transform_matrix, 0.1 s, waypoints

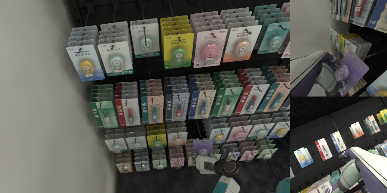R 407 -201 1309, 69 69 -20, 71 -61 36, 93, tips 15 -10 122, 21 103 119, 4 105 123, -13 105 119, -28 101 98. L 562 86 584, 66 -15 -73, -15 -99 7, 41, tips 15 -19 122, 23 -76 123, 6 -74 123, -8 -29 64, -17 -31 56. Camera 48 287 1595, 67 3 -74, -6 -99 -10
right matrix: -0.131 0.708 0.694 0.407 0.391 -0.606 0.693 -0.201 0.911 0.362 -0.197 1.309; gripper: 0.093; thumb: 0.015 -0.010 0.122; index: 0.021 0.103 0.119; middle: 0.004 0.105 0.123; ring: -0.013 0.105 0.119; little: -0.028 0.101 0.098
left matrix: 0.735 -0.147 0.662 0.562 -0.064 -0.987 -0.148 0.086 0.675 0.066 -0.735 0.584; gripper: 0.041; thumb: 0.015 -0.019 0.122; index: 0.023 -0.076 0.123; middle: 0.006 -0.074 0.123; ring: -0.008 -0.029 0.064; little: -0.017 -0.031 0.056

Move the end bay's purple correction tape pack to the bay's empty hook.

right matrix: -0.133 0.708 0.694 0.404 0.390 -0.606 0.693 -0.203 0.911 0.363 -0.196 1.310
left matrix: 0.738 -0.147 0.658 0.578 -0.071 -0.987 -0.142 0.085 0.671 0.058 -0.739 0.584; gripper: 0.026; thumb: 0.016 -0.035 0.119; index: 0.023 -0.069 0.123; middle: 0.006 -0.066 0.121; little: -0.017 -0.031 0.058
